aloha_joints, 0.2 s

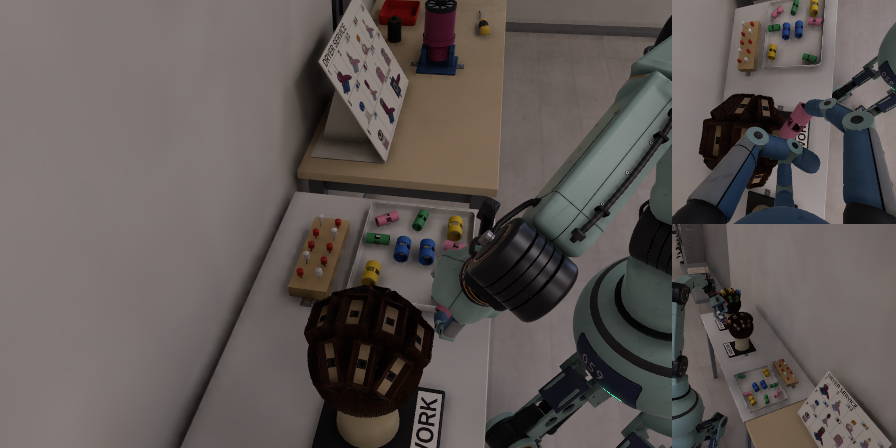R joints -15 4 96 -36 91 -88, 383 -47 264, -16 -61 -77, -39 76 -52, 51, tips 0 28 102, 32 17 147, -31 19 147. Torso joints 152. Base. Camera 738 389 867, -31 -69 -65, -89 46 -5
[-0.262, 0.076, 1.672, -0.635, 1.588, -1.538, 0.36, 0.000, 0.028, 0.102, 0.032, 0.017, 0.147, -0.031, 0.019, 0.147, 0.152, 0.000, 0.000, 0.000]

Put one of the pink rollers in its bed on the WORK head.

[-0.349, 0.234, 1.480, -0.676, 1.725, -1.556, 0.25, 0.000, 0.028, 0.102, 0.027, 0.017, 0.146, -0.027, 0.018, 0.146, 0.152, 0.000, 0.000, 0.000]
